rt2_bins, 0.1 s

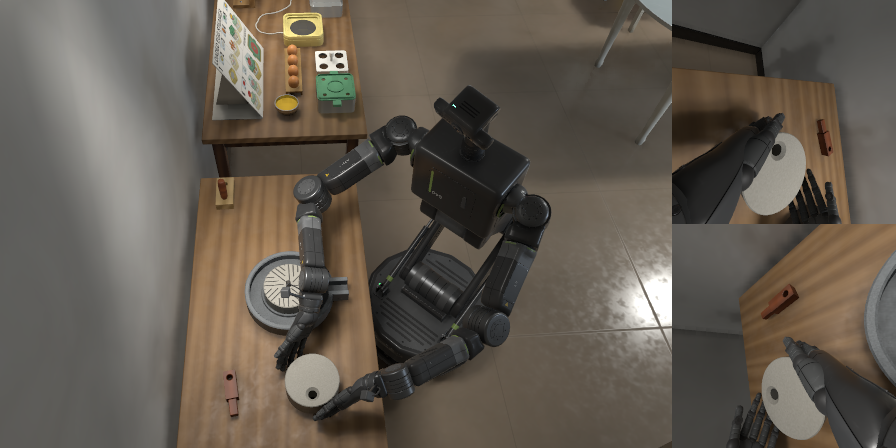R 708 -12 107, 48 85 -20, 49 -45 -74, 29, tips 56 104 74, 27 144 97, 4 153 102, -18 145 98, -40 123 85. L 721 51 108, 11 -97 -20, -63 -22 75, 29, tips 55 -104 74, 27 -143 97, 4 -153 102, -18 -145 97, -40 -123 85. Base. Camera 1107 398 1549, -45 -37 -81, -66 75 2

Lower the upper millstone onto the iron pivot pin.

0 128 134 129 133 127 128 178 128 128 128 128 128 128 128 128 128 128 128 128 128 128 128 127 123 129 124 129 128 178 128 128 128 128 128 128 128 128 128 128 128 128 128 128 128 128 128 128
